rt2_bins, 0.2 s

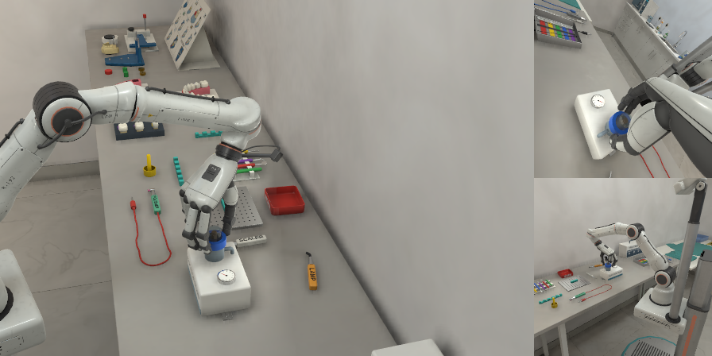R 598 -132 130, 1 -2 -100, -94 -35 0, 61, tips 22 25 177, 34 108 178, 9 108 178, -14 57 94, -31 55 85. Base. Camera 40 -1182 1028, 47 71 -52, 84 -54 3

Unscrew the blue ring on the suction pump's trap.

0 129 128 128 128 128 48 140 128 128 128 128 128 128 128 128 128 128 128 128 128 128 128 128 128 128
